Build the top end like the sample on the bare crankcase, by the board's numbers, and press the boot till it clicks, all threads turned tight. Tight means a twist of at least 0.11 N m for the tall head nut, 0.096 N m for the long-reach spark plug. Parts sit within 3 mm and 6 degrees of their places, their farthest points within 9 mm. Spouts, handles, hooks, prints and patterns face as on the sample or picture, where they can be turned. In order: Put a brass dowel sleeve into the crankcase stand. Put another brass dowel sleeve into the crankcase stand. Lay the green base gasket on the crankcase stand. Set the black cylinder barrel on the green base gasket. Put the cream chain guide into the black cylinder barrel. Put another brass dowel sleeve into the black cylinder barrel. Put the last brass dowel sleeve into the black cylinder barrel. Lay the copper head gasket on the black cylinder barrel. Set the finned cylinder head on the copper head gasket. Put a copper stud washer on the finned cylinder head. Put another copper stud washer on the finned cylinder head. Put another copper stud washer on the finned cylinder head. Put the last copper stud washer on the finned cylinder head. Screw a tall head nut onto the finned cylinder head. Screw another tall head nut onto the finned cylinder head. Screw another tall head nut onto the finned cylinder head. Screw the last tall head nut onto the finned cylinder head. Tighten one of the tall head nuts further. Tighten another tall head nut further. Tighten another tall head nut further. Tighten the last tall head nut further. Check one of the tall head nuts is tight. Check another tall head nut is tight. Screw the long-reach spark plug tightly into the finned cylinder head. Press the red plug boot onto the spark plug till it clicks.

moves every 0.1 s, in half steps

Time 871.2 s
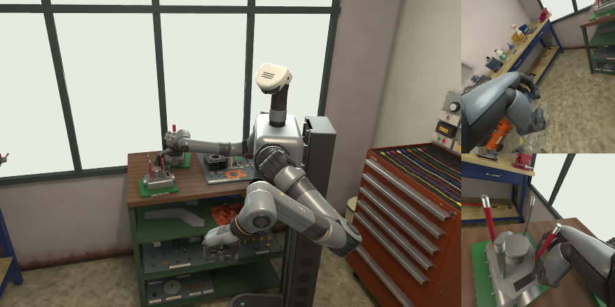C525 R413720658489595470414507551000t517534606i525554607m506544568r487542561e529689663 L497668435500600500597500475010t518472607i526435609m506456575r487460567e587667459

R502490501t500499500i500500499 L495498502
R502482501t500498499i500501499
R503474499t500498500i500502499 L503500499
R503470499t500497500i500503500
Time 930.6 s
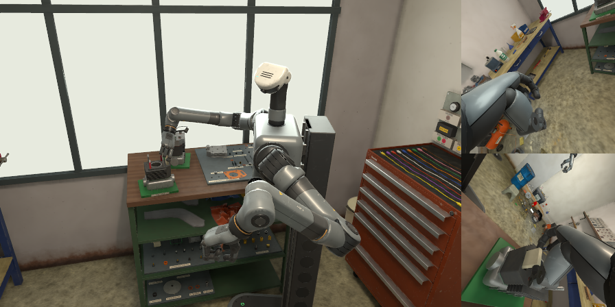C525 R419698650466593486517492402020t517521608i526570609m506545564r486543556e516656680 L496668435500600500597500475010t518472607i526435609m506456575r487460567e587667459

R500530500
R500522500
R500512500
hold
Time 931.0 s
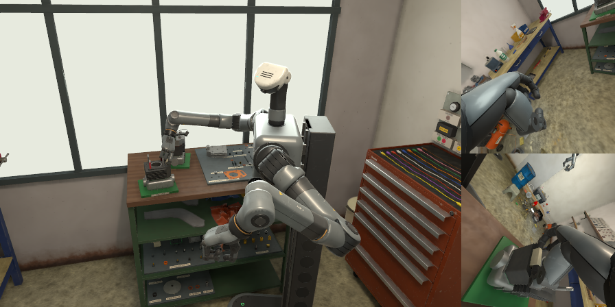C525 R419703650466593487517492402020t517521608i526570609m506545564r486543556e516658680 L496668435500600500597500475010t518472607i526435609m506456575r487460567e587667459

hold
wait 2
Rt501504499i500495499
Rt500501500i500498500
Rt500499500i500501500
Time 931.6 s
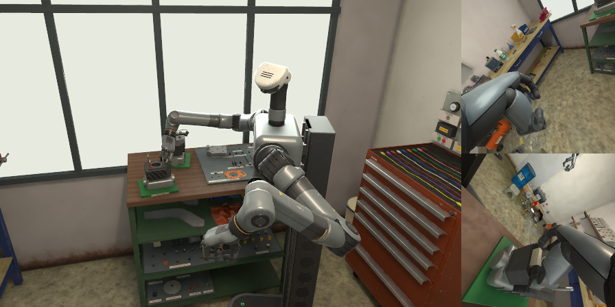C525 R419703650466593487517492402021t517521608i526571610m506545564r486543556e516658680 L496668435500600500597500475010t518472607i526435609m506456575r487460567e587667459

Rt500498500
Rt500498500i500502500
Rt500497500i500502500
Rt500495500i500505500m500500502r500499502
Rt500497500i500504499m500499505r500499505
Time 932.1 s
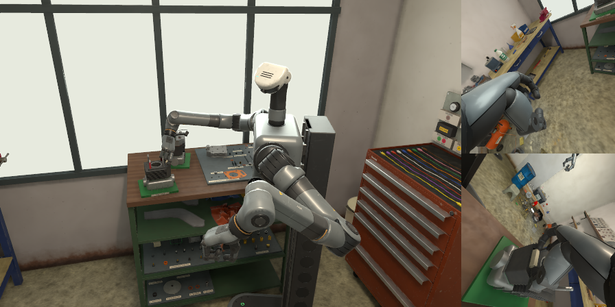C525 R419703650466593487517492402026t517517608i526574610m506545564r486543557e516658680 L496668435500600500597500475010t518472607i526435609m506456575r487460567e587667459

Rm500498507r500499505
Rm500499508r500499505
R501500498m500500507r500499505
Rm500502506r500499504
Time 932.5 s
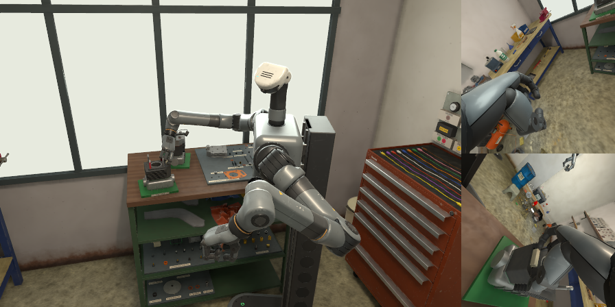C525 R420703651466593486517492402027t517516608i527577609m506542572r487541563e516658680 L496668435500600500597500475010t518472607i526435609m506456575r487460567e587667459

Rm500501504r500499503
R499494496m500502504
R499486496m500502504r500500501
R498472495500500500500
